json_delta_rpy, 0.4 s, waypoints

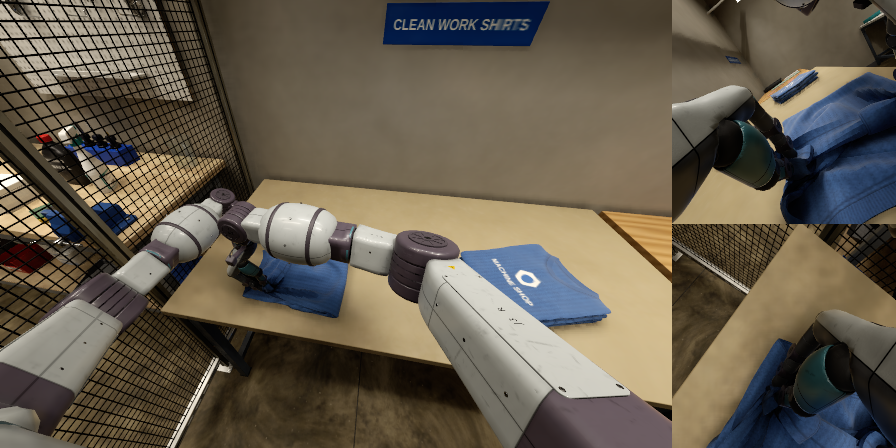R 542 323 50, 0 -49 -87, 0 87 -49, 0, tips 17 47 153, 30 63 154, 6 65 155. L 732 323 60, 0 -50 -87, -1 87 -50, 0, tips 21 -50 153, 33 -68 156, 6 -57 152. Base. Head 10 42. Camera 181 15 681, 73 13 -67, 17 -98 0

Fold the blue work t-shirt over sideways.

{"right": {"position": {"x": -5.5, "y": -0.1, "z": -8.5}, "thumb": {"thumb_x": 8.6, "thumb_y": 34.3, "thumb_z": -15.0}, "index": {"index_x": -1.5, "index_y": -19.3, "index_z": -9.2}, "middle": {"middle_x": 0.6, "middle_y": -13.2, "middle_z": -6.4}}, "left": {"position": {"x": -0.3, "y": 1.1, "z": -7.4}, "rotation": {"roll": -0.4, "pitch": -0.1, "yaw": 0.0}, "thumb": {"thumb_x": 3.9, "thumb_y": -31.9, "thumb_z": -14.9}, "index": {"index_x": -3.8, "index_y": 23.8, "index_z": -11.1}, "middle": {"middle_x": 0.9, "middle_y": 5.3, "middle_z": -3.4}}, "base": {"forward": 0.0, "left": -0.1, "turn_left": 0.0}}
